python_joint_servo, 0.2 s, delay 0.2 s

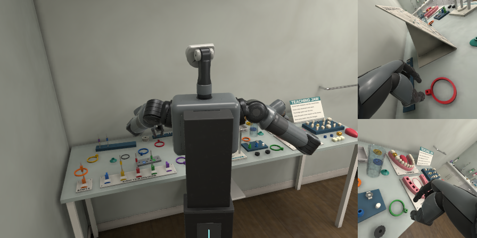R joints -15 57 5 118 24 -76 63, 472 -502 1008, 2 0 -100, 73 -69 1, 11, tips 16 27 123, 25 66 125, 6 44 75, -13 40 66. L joints 40 36 -21 57 78 -70 -61, 666 290 909, 0 -3 -100, -49 87 -3, 13, tips 16 -26 124, 25 -67 125, 6 -44 75, -13 -40 67. Torso joints 767. Base. Camera -1023 80 1754, 92 3 -40, 1 -100 -4
right.servo_j([-0.261, 0.991, 0.082, 2.063, 0.423, -1.326, 1.096])
right.gripper.move(0.011)
right.move_thumb(0.016, 0.027, 0.123)
right.move_index(0.025, 0.066, 0.125)
right.move_middle(0.006, 0.044, 0.075)
right.move_ring(-0.013, 0.040, 0.066)
left.servo_j([0.697, 0.633, -0.360, 0.996, 1.359, -1.214, -1.057])
left.gripper.move(0.013)
left.move_thumb(0.016, -0.026, 0.124)
left.move_index(0.025, -0.067, 0.125)
left.move_middle(0.006, -0.044, 0.075)
left.move_ring(-0.013, -0.040, 0.067)
torso.move(0.767)
base.move(0.000, 0.000, 0.000)

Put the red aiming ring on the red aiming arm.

right.servo_j([-0.206, 0.918, -0.053, 1.819, 0.285, -1.166, 1.175])
right.move_index(0.026, 0.066, 0.125)
left.servo_j([0.696, 0.633, -0.360, 0.996, 1.359, -1.214, -1.057])
left.gripper.move(0.012)
left.move_index(0.026, -0.066, 0.125)
left.move_ring(-0.013, -0.040, 0.066)
